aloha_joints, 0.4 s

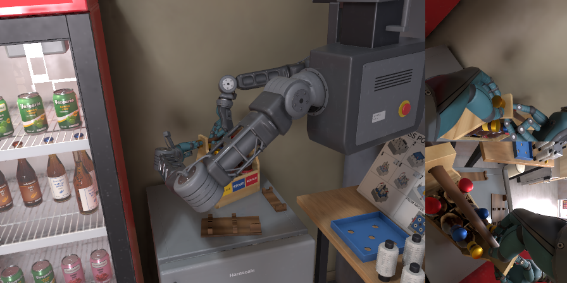R joints 83 -7 -93 58 106 -70 -140, 519 208 268, 40 51 -76, -87 -7 -50, 12, tips 16 31 124, 24 57 125, 7 58 124, -10 43 56. L joints -4 56 -10 97 131 -39 26, 516 284 270, 8 -100 -1, -90 -7 42, 24, tips 15 -28 124, 24 -66 125, 6 -67 125, -10 -41 58. Torso joints 533. Base. Camera -693 882 843, 81 -44 -39, -50 -86 -6
[-0.070, 0.983, -0.178, 1.697, 2.283, -0.681, 0.446, 0.25, 0.015, -0.028, 0.124, 0.024, -0.066, 0.125, 0.006, -0.067, 0.125, -0.010, -0.041, 0.058, 1.442, -0.125, -1.628, 1.013, 1.850, -1.225, -2.440, 0.12, 0.016, 0.031, 0.124, 0.024, 0.057, 0.125, 0.007, 0.058, 0.124, -0.010, 0.043, 0.056, 0.533, 0.000, 0.000, 0.000]

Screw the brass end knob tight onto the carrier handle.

[-0.003, 0.479, 0.112, 1.421, 2.375, -1.094, -0.595, 0.10, 0.015, -0.036, 0.122, 0.023, -0.063, 0.124, 0.006, -0.062, 0.124, -0.010, -0.042, 0.057, 1.441, -0.130, -1.627, 1.007, 1.850, -1.224, -2.440, 0.00, 0.017, 0.048, 0.119, 0.023, 0.052, 0.123, 0.006, 0.048, 0.120, -0.010, 0.043, 0.056, 0.533, 0.000, 0.000, 0.000]
